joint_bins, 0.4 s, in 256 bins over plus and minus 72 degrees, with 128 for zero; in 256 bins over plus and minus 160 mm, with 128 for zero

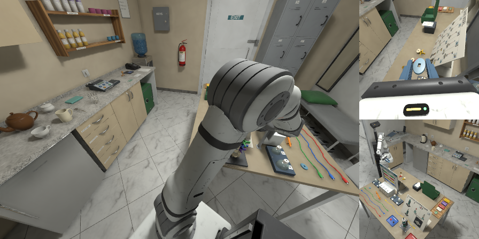R joints 116 15 113 71 57 64, -3 -539 331, 60 -58 -55, -70 -71 -1, 32. Torso joints 501. Base. Head -52 39. Camera -24 83 743, 47 -61 -63, -79 -61 0

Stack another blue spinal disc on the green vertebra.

129 129 130 130 128 124 0 128 128 128 128 128 128
